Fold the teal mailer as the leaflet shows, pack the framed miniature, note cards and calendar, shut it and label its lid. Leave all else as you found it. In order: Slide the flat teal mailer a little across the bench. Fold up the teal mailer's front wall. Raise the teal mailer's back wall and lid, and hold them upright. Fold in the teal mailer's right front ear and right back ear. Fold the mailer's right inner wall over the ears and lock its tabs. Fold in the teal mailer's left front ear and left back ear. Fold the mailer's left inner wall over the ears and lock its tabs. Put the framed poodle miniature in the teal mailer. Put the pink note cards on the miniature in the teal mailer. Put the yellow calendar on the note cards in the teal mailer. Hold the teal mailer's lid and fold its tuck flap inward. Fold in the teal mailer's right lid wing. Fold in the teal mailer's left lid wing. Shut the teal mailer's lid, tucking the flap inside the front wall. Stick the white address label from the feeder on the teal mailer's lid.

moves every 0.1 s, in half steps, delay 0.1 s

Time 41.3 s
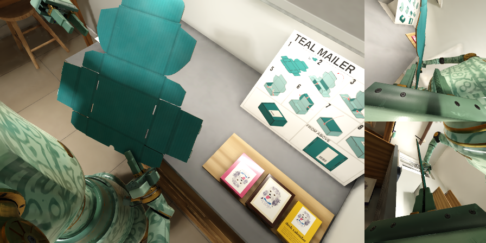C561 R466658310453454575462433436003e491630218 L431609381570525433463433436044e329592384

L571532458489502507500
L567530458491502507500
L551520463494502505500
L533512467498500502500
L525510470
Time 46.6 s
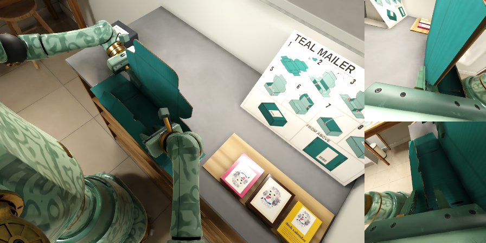C561 R479661328446567552574508567040e505624227 L472656371561543433427499432003e374622376

hold
hold
R506508503
R509512505
R509514507
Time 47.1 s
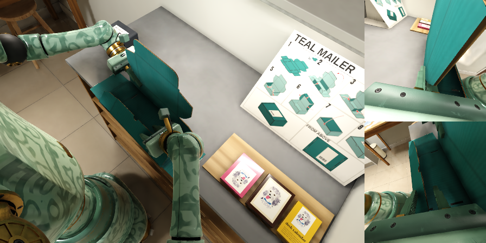C561 R480661328446566552574508567041e505624227 L472656371561543433427499432003e374622376

R509516507
R510518505
R511520507
hold
R511520507
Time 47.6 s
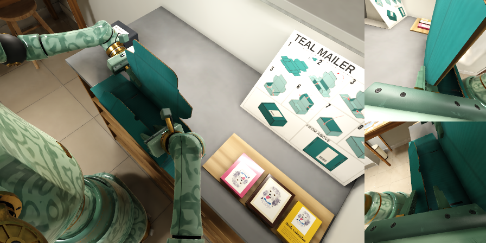C561 R480662328445565552573509567042e505624228 L472656371561543434427500432003e374623376

R511522507
R511522507
R511524507
hold
R511524507
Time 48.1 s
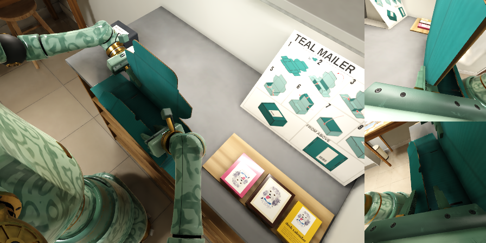C561 R480662329444565552573510567042e505624228 L472656370561543434427500432003e374623376

hold
R511524507
hold
R511524507
R511526507
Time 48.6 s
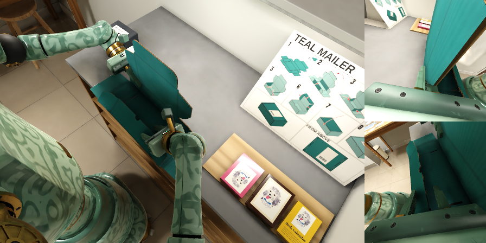C561 R480662329444565552573510567042e505624228 L472656370561543434427500432003e374623376

hold
hold
hold
R511526507
hold
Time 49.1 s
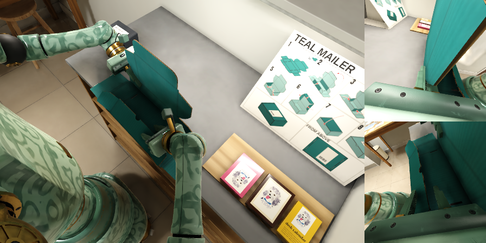C561 R480662329444565552573510567042e505624229 L472656370561543434427500432003e374623376

hold
R511526507
hold
R511526507
hold
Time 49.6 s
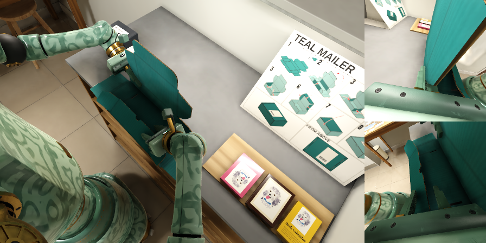C561 R480663329444565552573510567042e505624229 L472656370561543434427500432003e374623376

hold
hold
hold
hold
hold
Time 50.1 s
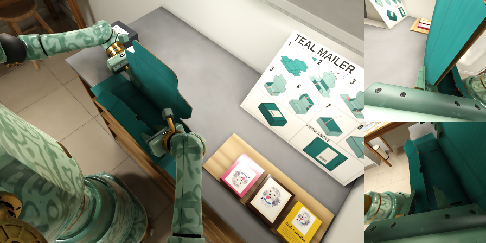C561 R480663329444565552573510567042e505624229 L472656370561543434427500432003e374623376

hold
hold
hold
R497506492501502486500
R482492478500500482500
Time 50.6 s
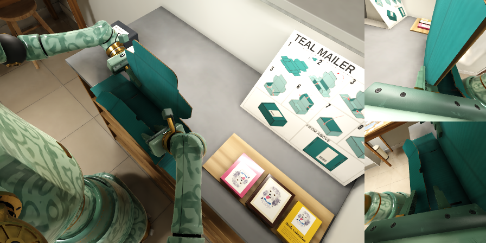C561 R480663329444565552573509567041e504624229 L472656370561543434427500432003e374623376

R465490463504500482500
R454492458511500485500
R467496471509500491500
L500512498502502500500
hold
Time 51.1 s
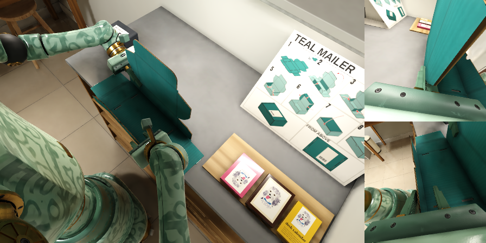C561 R472661321453569555574497567039e502623218 L472656371561543433426499433003e374622376

hold
hold
hold
R526502482509512507524
R553502463517524515540
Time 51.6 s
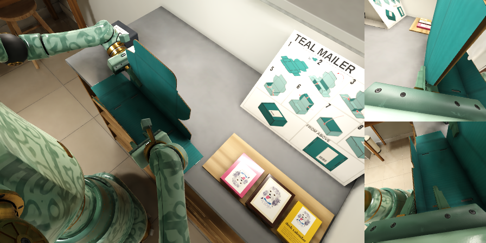C561 R473660321453568556575497566044e502623218 L472656371560543433426499433003e375622376

R564502452522530518527e476470412
R564502454524530518530e469472420
R564502454524530516500e466476431
R567502460521530514500e461486447
R559502489513528509500e472500476
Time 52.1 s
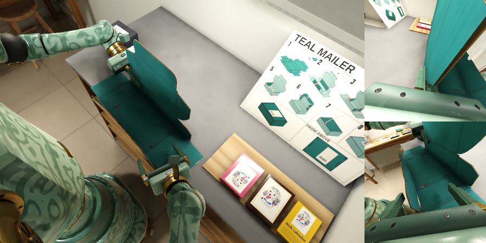C561 R490661308462547580590499543110e496616197 L472656371560543433426499433003e375622376

R550500522506526503500
R542500538502522502500
R536502543500518500500
R532500547500514500500
R528500546498510500500
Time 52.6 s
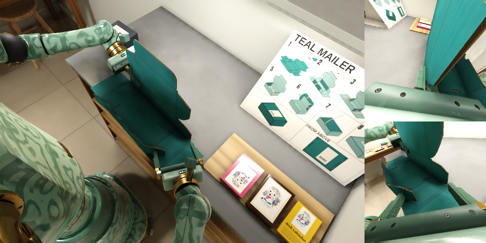C561 R502661314478542588597500524110e493618198 L472656371560543433426499433003e375622376

R521502538498494500500
R510502527500476500500
R492502523500464500500
R471502517500458500466
R454502500500458500500
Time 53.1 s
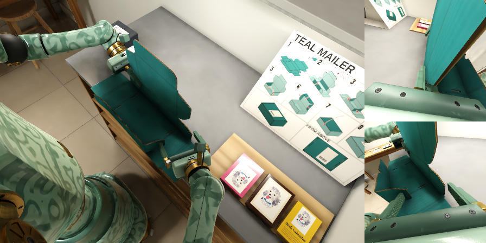C561 R504661323462542582591500541110e499621209 L472656371560543433426499433003e374622376

R447502491500462500462 L498512498
R448504503500468500500
R450508523500474500519
R453510536500484500500
R458512542500494500535
